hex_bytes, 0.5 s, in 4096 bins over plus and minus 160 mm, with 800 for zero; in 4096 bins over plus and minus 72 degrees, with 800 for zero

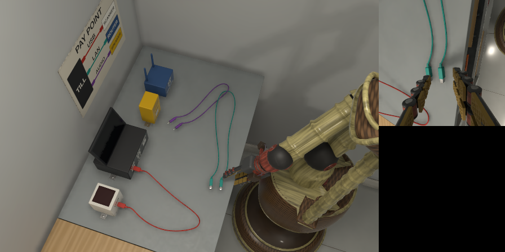R 156 1328 482, -46 88 8, 87 47 -17, 42. Camera 1408, -1 88 47, 100 1 0

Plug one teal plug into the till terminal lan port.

808822864800800800AE9
